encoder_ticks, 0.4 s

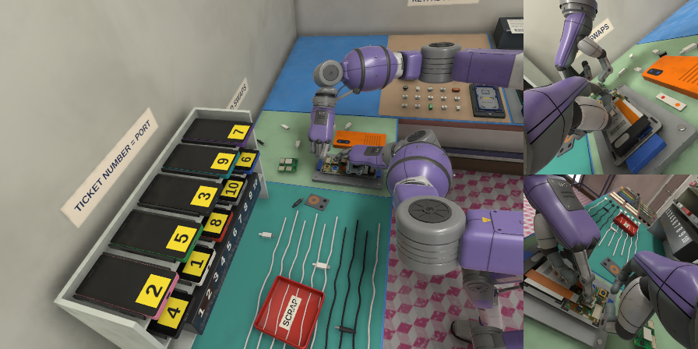R joints 104 41 -66 66 108 -78 -66, 596 -189 54, 0 3 -100, 9 100 3, 8, tips 17 30 106, 18 63 108, 7 43 74, -10 40 66. L joints 116 3 -106 101 25 -76 98, 512 -161 20, 27 -9 -96, -92 28 -29, 0, tips 33 -78 94, 29 -110 121, 5 -40 64, -10 -37 59. Torso joints 336. Base. Camera 500 504 719, 28 -64 -71, -96 -25 -15
3235,2519,1296,2804,3274,1163,1299,8,17,30,106,18,63,108,7,43,74,-10,40,66,3366,2078,845,3197,2327,1181,3168,0,33,-78,94,29,-110,121,5,-40,64,-10,-37,59,336,0,0,2048

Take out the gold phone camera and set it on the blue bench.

3239,2482,1296,2792,3269,1147,1283,8,17,30,106,18,63,108,7,43,74,-10,40,65,3362,2074,843,3182,2354,1190,3152,0,33,-79,94,27,-92,125,5,-40,64,-10,-37,59,335,0,0,2048
